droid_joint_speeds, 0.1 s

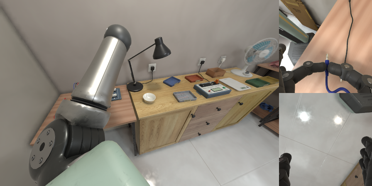R joints -9 107 -8 135 -67 0 45, 323 -411 -5, 0 0 -100, 0 100 0, 126, tips 0 -75 145, 23 74 147, 0 74 147, -23 74 147. L joints 125 23 124 90 31 75 47, 259 587 93, -63 -28 -72, 0 93 -36, 1, tips 0 13 129, 23 -79 145, 0 -6 131, -23 -84 143. Torso joints 602. Base. Head 45 38. Camera 114 61 552, 55 56 -62, 71 -71 0

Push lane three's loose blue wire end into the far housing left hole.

[0.00, 0.00, 0.00, 0.00, 0.00, 0.00, 0.00, 0.00, 0.000, 0.000, 0.000, 0.000, 0.000, 0.000, 0.000, 0.000, 0.000, 0.000, 0.000, 0.000, -0.06, -0.46, -0.45, 0.03, 0.74, -0.20, -1.38, 1.00, 0.000, -0.015, -0.015, 0.000, 0.000, 0.000, 0.000, 0.020, -0.025, 0.000, 0.000, 0.000, 0.000, 0.000, 0.000, 0.00, 0.00, 0.00]
